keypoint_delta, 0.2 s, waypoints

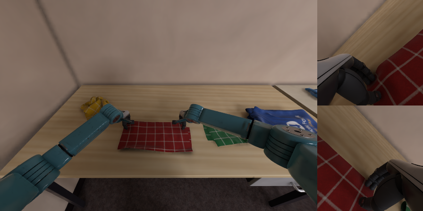R 139 546 472, 0 100 1, 0 -1 100, 27, tips 15 26 124, 21 67 125, 4 69 125. L -186 546 471, 0 100 1, 0 1 -100, 26, tips 15 -27 124, 21 -68 125, 4 -69 125. Base. Head 0 40. Camera 1342, 0 64 77, 100 0 0

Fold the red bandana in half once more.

R500503498501500527501500473t502523493i500485495m500492498 L499503498501499526501499474t502478493i500514496m500508498 B500500500
